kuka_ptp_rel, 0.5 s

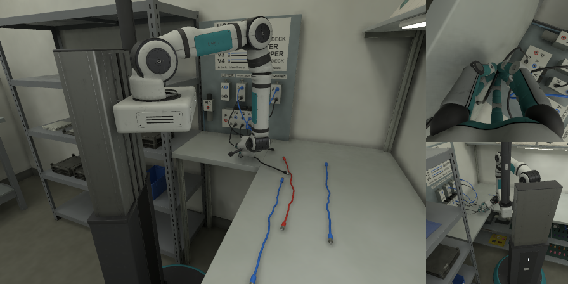R joints -26 72 106 -76 -60 39, 381 391 47, -16 86 -49, 52 49 70, 10, tips 0 -13 147, 12 -4 147, 7 10 147, -9 11 147, -12 -3 146. Torso joints 895. Base. Camera 224 -713 530, 1 93 -37, 100 -2 -2

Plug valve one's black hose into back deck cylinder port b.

PTP_REL {A1 0.30, A2 -0.10, A3 -0.05, A4 -0.38, A5 0.02, A6 0.17}
GRIP(32.1)
SET_thumb({thumb_x 0.0, thumb_y -13.3, thumb_z -0.3})
SET_index({index_x 12.6, index_y -4.3, index_z 0.1})
SET_middle({middle_x 9.6, middle_y 13.1, middle_z 1.1})
SET_ring({ring_x -7.4, ring_y 10.8, ring_z 0.2})
SET_little({little_x -13.9, little_y -5.9, little_z 0.8})
